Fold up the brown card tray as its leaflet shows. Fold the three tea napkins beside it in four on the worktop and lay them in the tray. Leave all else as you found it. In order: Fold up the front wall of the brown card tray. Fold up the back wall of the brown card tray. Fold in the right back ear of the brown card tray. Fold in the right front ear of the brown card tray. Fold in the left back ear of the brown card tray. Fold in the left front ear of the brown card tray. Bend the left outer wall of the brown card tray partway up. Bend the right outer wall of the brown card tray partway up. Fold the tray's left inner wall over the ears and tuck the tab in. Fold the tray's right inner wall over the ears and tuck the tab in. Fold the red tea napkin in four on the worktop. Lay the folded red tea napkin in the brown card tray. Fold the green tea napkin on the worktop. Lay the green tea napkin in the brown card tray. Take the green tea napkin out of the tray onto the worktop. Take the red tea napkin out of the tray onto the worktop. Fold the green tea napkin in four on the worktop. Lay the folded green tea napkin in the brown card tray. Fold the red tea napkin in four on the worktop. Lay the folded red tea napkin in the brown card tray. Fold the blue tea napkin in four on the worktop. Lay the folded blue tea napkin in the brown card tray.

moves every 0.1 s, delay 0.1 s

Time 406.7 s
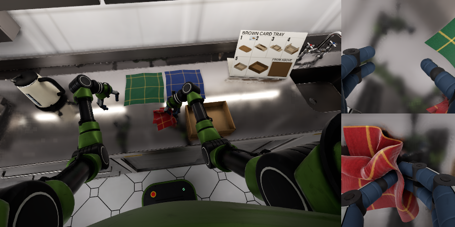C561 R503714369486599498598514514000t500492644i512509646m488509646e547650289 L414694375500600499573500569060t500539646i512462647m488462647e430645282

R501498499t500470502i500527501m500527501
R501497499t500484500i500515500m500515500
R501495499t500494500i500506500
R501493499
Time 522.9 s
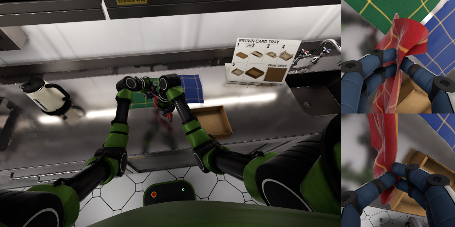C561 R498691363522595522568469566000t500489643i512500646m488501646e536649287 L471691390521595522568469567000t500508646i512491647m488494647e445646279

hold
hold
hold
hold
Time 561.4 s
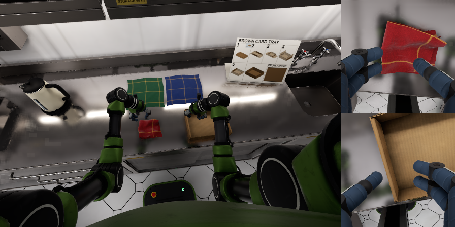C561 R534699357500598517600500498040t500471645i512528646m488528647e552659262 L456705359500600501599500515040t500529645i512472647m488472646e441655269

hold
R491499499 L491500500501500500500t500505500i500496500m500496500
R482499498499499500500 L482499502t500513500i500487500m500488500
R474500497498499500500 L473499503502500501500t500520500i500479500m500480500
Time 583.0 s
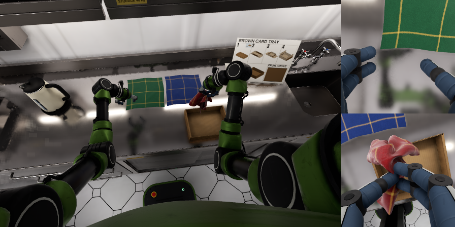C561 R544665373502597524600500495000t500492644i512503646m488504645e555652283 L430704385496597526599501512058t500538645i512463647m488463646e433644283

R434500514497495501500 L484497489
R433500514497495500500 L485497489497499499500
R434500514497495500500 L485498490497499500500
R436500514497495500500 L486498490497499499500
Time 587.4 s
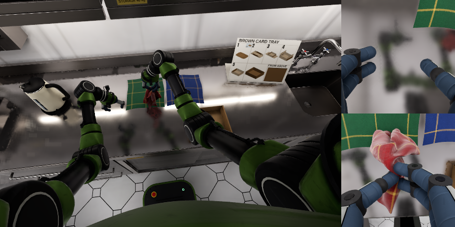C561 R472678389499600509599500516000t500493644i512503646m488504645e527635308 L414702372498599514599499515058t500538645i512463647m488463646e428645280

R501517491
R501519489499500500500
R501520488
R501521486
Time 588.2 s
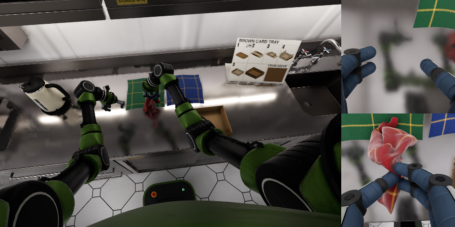C562 R478694379499600508599500516000t500493644i512503646m488504645e535643299 L420705369499599514599499515058t500538645i512463647m488463646e434648277

R502525467499500500500
R503525464
R504525462498500500500
R504523461
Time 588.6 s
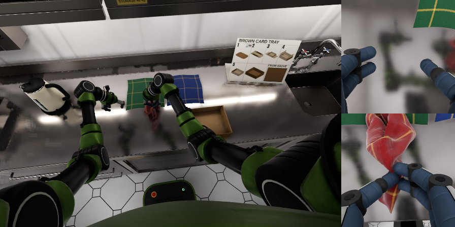C561 R473699373499600507599500516000t500493644i512503646m488504645e531645295 L414702372499599514599499515058t500538645i512463647m488463646e428645280

R504521461
R504519463498500500500
R504518465
R503516466
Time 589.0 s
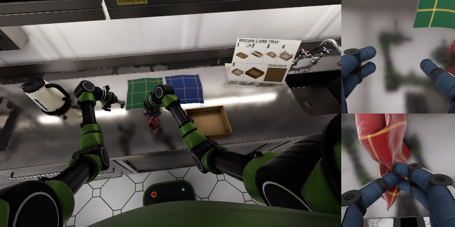C561 R474706361499600506599500516000t500493644i512503646m488504645e535650285 L414702372499599514599499515058t500538645i512463647m488463646e428645280

R503515467498500500500
R504513468
R504512470
R503511471499500500500
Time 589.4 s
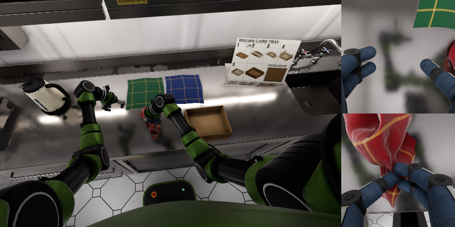C561 R474711351499600504599500516000t500493644i512503646m488504645e538652278 L414702372499599514599499515058t500538645i512463647m488463646e428645280

R503510473499500500500
R504509474498500500500
R504508476
R503507477
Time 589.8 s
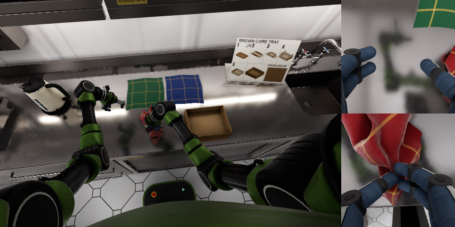C561 R475714343499600503599500516000t500493644i512503646m488504645e541654272 L414702372498599514599499515058t500538645i512463647m488463646e428645280

R503506478499500500500
R503505479
R503504480499500500500
R503504481
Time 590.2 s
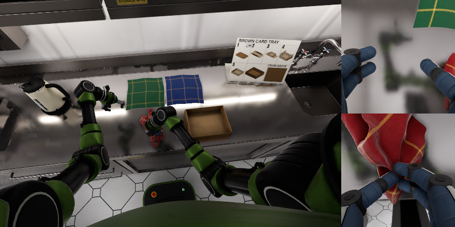C561 R476716336499600501599500515000t500493644i512503646m488504645e544655267 L414702372498599514599499515058t500538645i512463647m488463646e428645280

R503503483499500500500
R502502487
R502501492499500500500
hold
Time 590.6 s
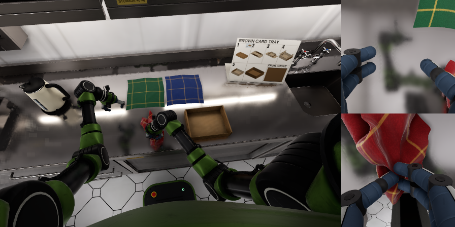C561 R477718331500600500599500516000t500493644i512503646m488504645e546656264 L414702372498599514599499515058t500538645i512463647m488463646e428645281

hold
hold
L507499499499500500500
L514499500
L520499500498500500500
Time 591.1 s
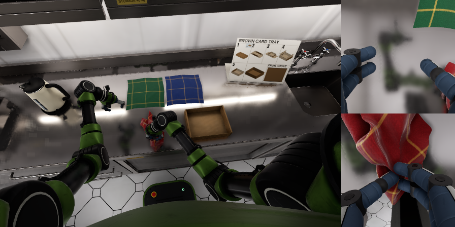C561 R477718330500600500599500516000t500493644i512503646m488504645e546656264 L415702372499599514599499515058t500538645i512463647m488463646e428645281

L524500501498500500500
L527500501497499500500
L531500501
L534501501497500500500
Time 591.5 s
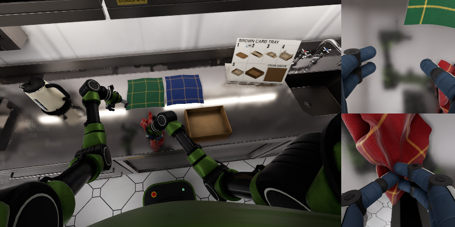C561 R477718330500600500599500516000t500493644i512503646m488504645e546656264 L421703373499599511599500515058t500538645i512463647m488463646e430645281

L537501501497500500500
L539501502497500499500
L540500502496500499500
L540500502496500499500
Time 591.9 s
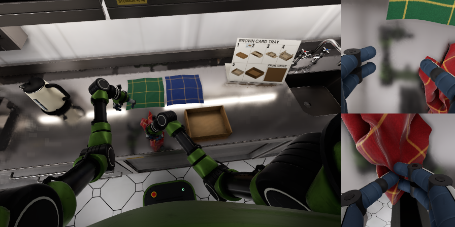C561 R477718330500600500599500516000t500493644i512503646m488504645e546656264 L432703374498600508599500516058t500538645i512463647m488463646e434645282

L539501502
L537501501497500500500
L535501500497500500500
L532500501497500499500
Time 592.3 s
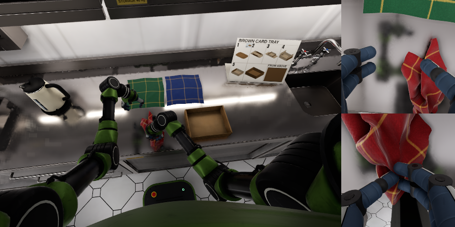C561 R477718330500600500599500516000t500493644i512503646m488504645e546656264 L444704375499600504599500516058t500538645i512463647m488463646e438644283

L529501501
L526501501498500499500
L522500500498500500500
L515499500
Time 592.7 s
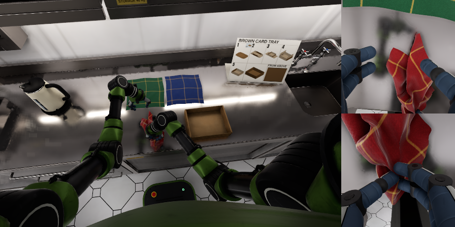C561 R477718330500600500599501516000t500493644i512503646m488504645e546656264 L453704375500600501599500516058t500538645i512463647m488463646e441644285

hold
hold
hold
hold
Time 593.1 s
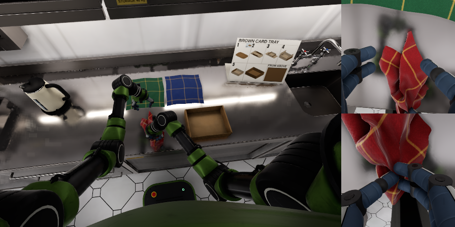C561 R477718330500600500599501516000t500493644i512503646m488504645e546656263 L457704375500600500599501516058t500538645i512463647m488463646e442643286

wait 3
L500500498
hold
hold
L500499499
hold
hold
R500501499500500499500t500523486i500483489m500484491 L498499498500499500500t500492500i500508500m500508500
R500503499t500506495i500499496m500500498 L496499497500498500500t500488500i500512500m500512500
R500506499t500486501i500516500m500518502 L494498496t500499500i500501500m500501500
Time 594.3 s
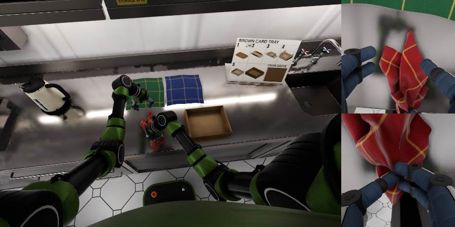C561 R477718330500600500599500516000t500493644i512503646m488504645e546656264 L457704375500600500599500516055t500537645i512465647m488464646e442643286

R500508499t500478502i500523501m500523502 L493498496500498500500t500492499i500507499m500506499
R500508499t500477503i500524502m500522502 L493497496500498500500t500497500i500504500m500503500
R500507499t500488501i500514501m500511500 L492498496500497500500m500504500
Rt500496500i500505500m500504500 L492498496500497500500t500496500i500504500m500503500
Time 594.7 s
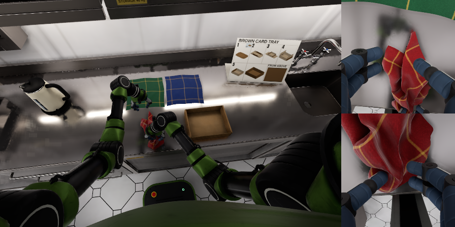C561 R477720330500600500599500516032t500474645i512523646m488524647e546656264 L455704374500600500598500518038t500528645i512473646m488472646e441644285

L491498495500497500500t500484495i500512496m500512497
R501497499 L490498495500497500500t500498500i500503500m500502500
R500492499 L490498494500497500500t500504502i500497501m500498501
R500483499 L489497494500496500500t500508503
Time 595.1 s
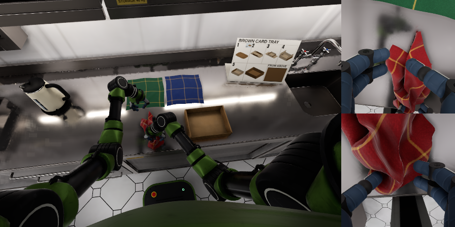C561 R477721330500600500599500516041t500470645i512528646m488528646e546656264 L452703373500600500598500521021t500518643i512481645m488480645e440645283

R500475500 L489497494500496500500i500496501
R500469500 L488497494500496500500
R500468501 L487498493500496500500i500499500
R500470502 L487497493500496500500
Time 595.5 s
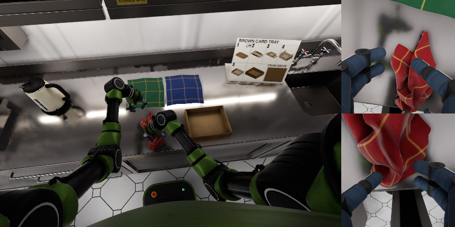C561 R477715330500600500599500516041t500470645i512528646m488528646e546656264 L448703372500600500597500525033t500526646i512476647m488475646e439646281

R500472504 L486497493501496500500
R499476506 L486497493500495500500
R498479510501499500500 L486497493500495500500
R497482518500498500500 L486497493500495500500
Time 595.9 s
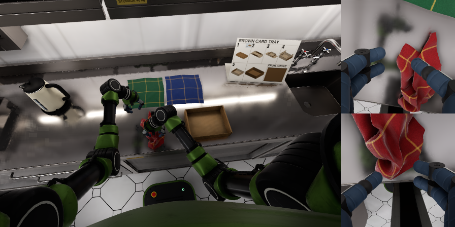C561 R476707331500600500599500516041t500470645i512528646m488528646e545656265 L445702370500600500596500529034t500526646i512475647m488475646e438647279

R495483527500497500500 L486497493500496500500
R493484536500497500500 L486497494500496500500
R492486541500496500500 L487497494500496500500
R491488544500496500500 L488497494500496500500
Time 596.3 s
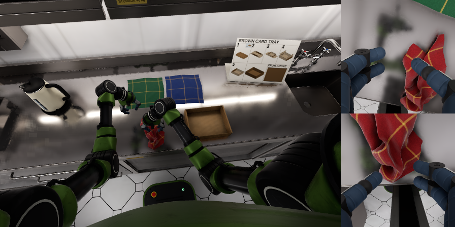C561 R475701339500600500598500518041t500470645i512528646m488528646e541654271 L439702368500600500594500534034t500526646i512475647m488475646e437648277

R492490544500495500500 L488497494500496500500
R492493541501495500500 L488497494500496500500
R493496537501495500500 L489498494500496500500
R493498533501495500500 L490497494500496500500
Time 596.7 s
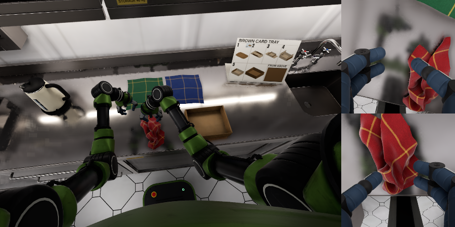C561 R472698352500600500597500523041t500470645i512528646m488528646e535650283 L436701366501600500592500538034t500526646i512475647m488475646e436649275

R493499531500495500500 L490497494
R493501530500494500500 L491497495500497500500
R492502529500494500500 L492498495500497500500
R492504528501493500500 L493498496
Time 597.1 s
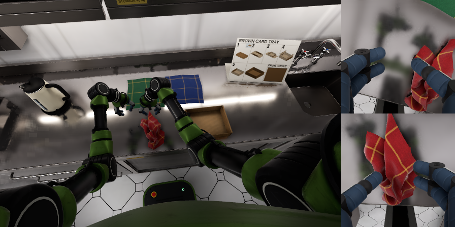C561 R470698363501600500596499528041t500470645i512528646m488528646e530645293 L432700365501600500591499542034t500526646i512475647m488475646e435649273

R492505527501493500500 L493498496501497500500
R493507526501493500500 L493498496
R493508524500493500500 L493498496500497500500
R495506517
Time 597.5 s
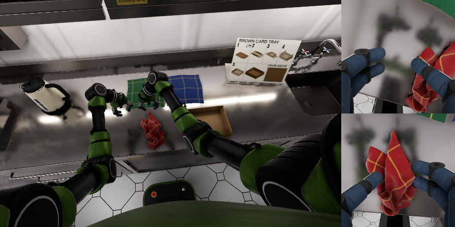C561 R467699372501600500594499535041t500470645i512528646m488528646e526639302 L430700364501600500590499544034t500526646i512475647m488475646e435650272

hold
L500499498500500501500
hold
hold
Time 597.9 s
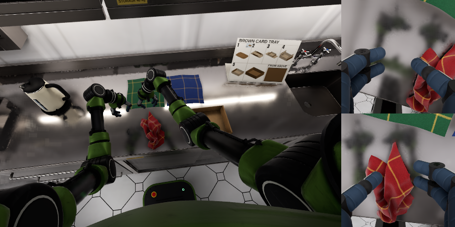C562 R471704373501600500592499539041t500470645i512528646m488528646e529637304 L434703360501600500589499546034t500526646i512475647m488475646e441652268

hold
hold
hold
L501499500
hold
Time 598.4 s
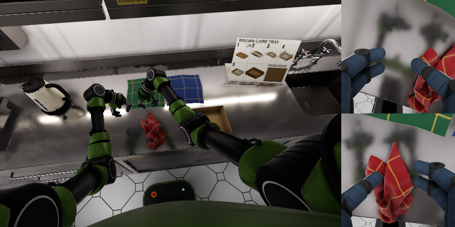C561 R465701376501600500592499539041t500470645i512528646m488528646e523634308 L428700363500600500589500546034t500526646i512475647m488475646e435650271

hold
hold
L501500499
R501504499e499504502 L501504499e499504502
R501512499e499512502 L501513499e499512502
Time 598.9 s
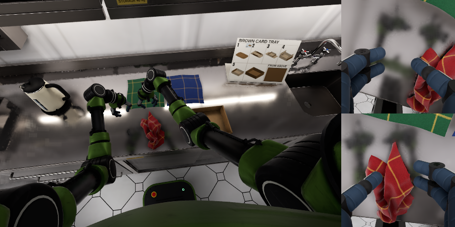C561 R465701376501600500592499539041t500470645i512528646m488528646e523634308 L429700363500600500589500546034t500526646i512475647m488475646e435650271

R501523499e499520502 L501522499e499521502
R501529499e499525502 L501529499e499526502
R501532499e499527502 L501531500e499528502
R501528499e499528502 L501529499e499529502
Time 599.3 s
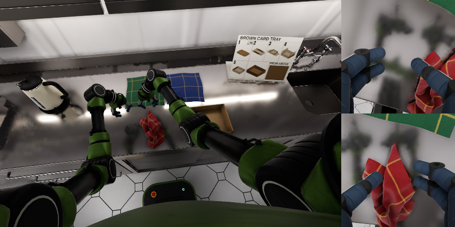C561 R468702376501600500593499538041t500470645i512528646m488528646e525633307 L431700364500600500590500544034t500526646i512475647m488475646e436648272

R501520499e499524501 L501521499e499524502
hold
hold
hold
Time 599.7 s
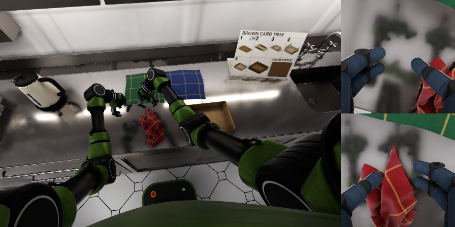C561 R469699373501600500593499537041t500470645i512528646m488528646e525632303 L432698360500600500590500544034t500526646i512475647m488475646e436647268

hold
R500503498
R500506498
R499510498
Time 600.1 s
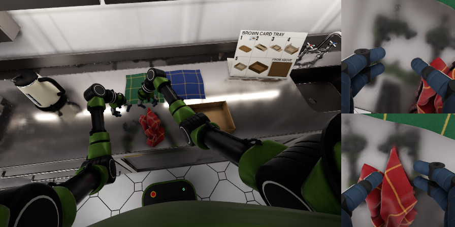C561 R469702377501600500592499538041t500470645i512528646m488528646e526635308 L432701364500600500590500545034t500526646i512475647m488475646e437651272

R499512498
R499514497
R499516497
R499517497
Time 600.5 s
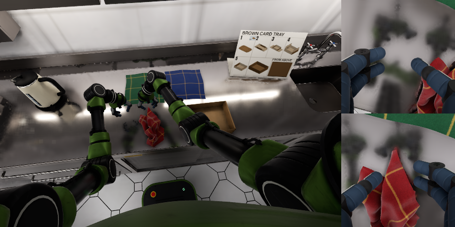C561 R468706376501600500592499538041t500470645i512528646m488528646e525635308 L432701364500600500590500544034t500526646i512475647m488475646e437651272

R500518498
R500517498
R500516498
R500513498
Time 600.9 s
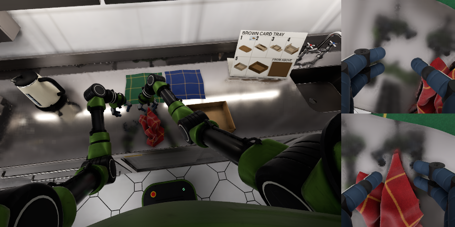C561 R468712376501600500592499538041t500470645i512528646m488528646e524634309 L432701364500600500590500545034t500526646i512475647m488475646e437651272

R501511498
R501507498
hold
hold
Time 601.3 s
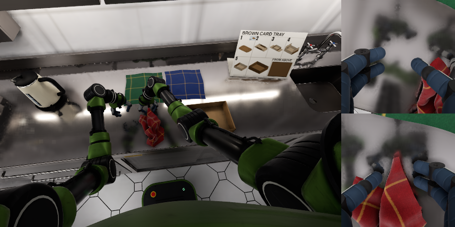C561 R468716376501600500592499538041t500470645i512528646m488528646e524632310 L432701364500600500590500545034t500526646i512475647m488475646e437651272

hold
Rt500504500i500496500m500496500
Rt500505500i500495500m500495500
Rm500495500
Rt500505500i500495500m500495500
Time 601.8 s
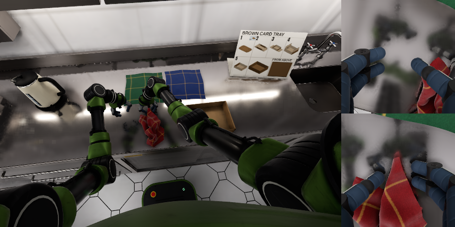C561 R468716376501600500592499538033t500474645i512524646m488524646e524632310 L432701364500600500590500545034t500526646i512475647m488475646e437651272

Rt500505500i500495500m500495500
Rt500505500m500495500
Rt500505500i500495500m500495500
Rt500505500i500496500m500495500
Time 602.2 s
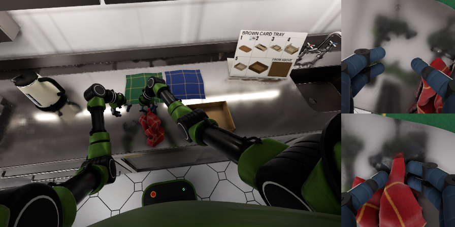C561 R468716376501600500592499538023t500479645i512519646m488519647e524632310 L432701364500600500590500545034t500526646i512475647m488475646e437651272

Rt500505500i500495500m500495500
R501500499t500505500i500495500m500495500
Rt500505500i500495500m500495500
Rt500505500i500495500m500495500
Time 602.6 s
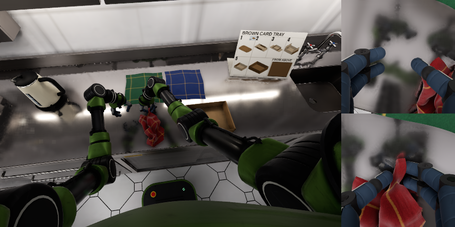C561 R468716376501600500592499538011t500485645i512514646m488513647e524632310 L432701364500600500590500545034t500526646i512475647m488475646e437651272

Rt500505500i500495500m500495500
Rt500505500i500495500m500495500
Rt500505500i500495500m500495500
Rt500505500i500495500m500495500
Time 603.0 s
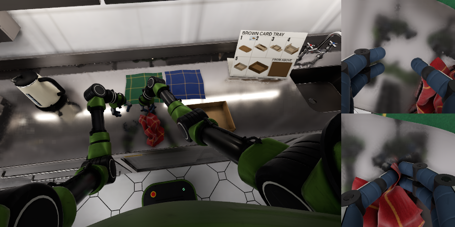C561 R468716376501600500592499538000t500491645i512508647m488507647e524632310 L432701364500600500590500545034t500526646i512475647m488475646e437651272

Rt500505500i500495500m500494500
Rt500505500i500494500m500494500
Rt500502499i500498499m500497499
Rt500514493i500488495m500488494
Rt500525485i500480489m500479489
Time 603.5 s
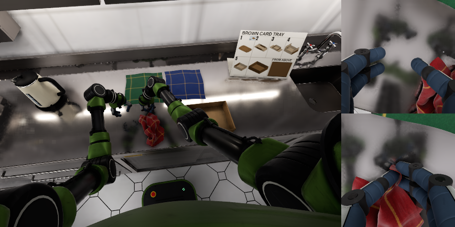C561 R467716376501600500592499538000t500492647i512505648m488505648e523632311 L432701364500600500590500545034t500526646i512475647m488475646e437651273

R501500498t500532479i500474485m500473484
Ri500476486
R501499498t500529481
hold
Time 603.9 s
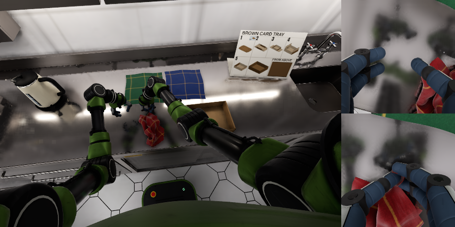C561 R468716376501600500592499538000t500495645i512501646m488505647e524632310 L432701364500600500590500545034t500526646i512475647m488475646e437651272

hold
hold
R501500499
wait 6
R501499498
hold
hold
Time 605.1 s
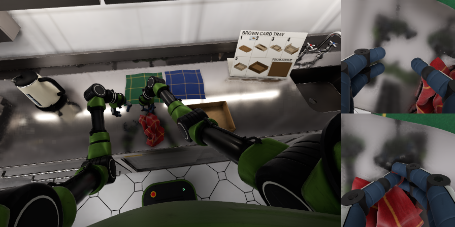C561 R468716376501600500592499538000t500495645i512501646m488505648e524632310 L432701364500600500590500545034t500526646i512475647m488475646e437651272

R501500499
hold
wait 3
R502495499 L503499500
R504490499 L506499500500499500500
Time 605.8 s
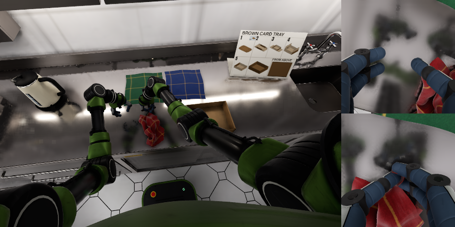C561 R468716376501600500592499538000t500495645i512501646m488505647e524632310 L432701364500600500590500545034t500526646i512475647m488475646e437651272

R505486499 L508499500
R506483499500501501500 L510499500
R508483499 L511499499500499500500
R509484499500502501500 L512500500
